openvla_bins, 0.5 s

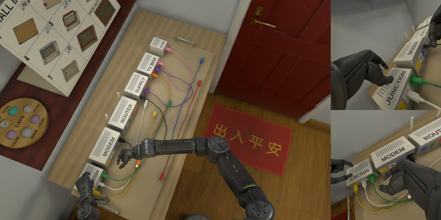R -215 257 1269, -51 82 26, -48 -52 71, 7, tips 12 25 104, 13 53 105, 6 36 63, -8 33 55, -18 33 50. L -344 311 1242, -6 -5 100, 42 91 7, 13, tips 13 -21 104, 13 -57 105, 6 -37 62, -8 -34 55, -18 -33 50. Base. Camera 1397, 3 -41 -91

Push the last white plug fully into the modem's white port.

137 118 125 164 109 112 25 128 128 128 128 128 128 128 128 128 128 128 128 128 128 128 139 125 126 131 145 108 41 128 128 128 128 128 128 128 128 128 128 128 128 128 128 128 128 128 128
